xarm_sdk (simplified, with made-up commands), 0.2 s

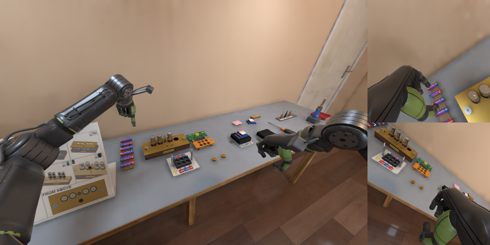R 480 -196 977, -1 -1 -100, 86 51 -1, 17, tips 17 24 106, 17 70 108, 6 44 74, -10 41 66, -22 39 60. L 601 378 999, -1 0 -100, -80 -59 1, 25, tips 16 -19 124, 15 -75 125, 6 -43 74, -10 -40 65, -22 -40 59. Base. Camera 111 19 1327, 84 18 -52, 21 -98 0
right.set_servo_cartesian([480.3, -196.4, 977.3, -179.2, 0.2, 120.5])
right.set_gripper_position(153)
right.move_thumb(17.2, 24.5, 106.4)
right.move_index(16.8, 69.8, 108.1)
right.move_middle(6.4, 43.6, 73.8)
right.move_ring(-10.3, 40.5, 66.2)
right.move_little(-21.7, 38.6, 59.8)
left.set_servo_cartesian([601.0, 377.7, 998.9, 179.4, 0.3, -53.5])
left.set_gripper_position(222)
left.move_thumb(15.6, -19.0, 124.4)
left.move_index(15.3, -74.8, 125.2)
left.move_middle(6.3, -43.4, 74.2)
left.move_ring(-9.6, -40.3, 65.3)
left.move_little(-21.6, -39.5, 59.2)
base.move(0.0, 0.0, 0.0)

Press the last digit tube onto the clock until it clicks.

right.set_servo_cartesian([480.2, -195.9, 977.4, -179.2, 0.3, 120.5])
right.set_gripper_position(156)
right.move_thumb(17.1, 23.9, 106.6)
right.move_index(16.6, 69.6, 108.0)
right.move_middle(6.4, 44.0, 73.1)
right.move_ring(-10.4, 40.6, 66.2)
right.move_little(-21.4, 38.6, 59.9)
left.set_servo_cartesian([587.3, 402.7, 1009.6, 178.9, 0.5, -53.1])
left.set_gripper_position(220)
left.move_thumb(15.5, -19.6, 124.7)
left.move_index(15.3, -74.6, 125.2)
left.move_middle(6.3, -43.5, 74.4)
left.move_ring(-9.6, -40.4, 66.2)
left.move_little(-21.5, -39.0, 59.3)
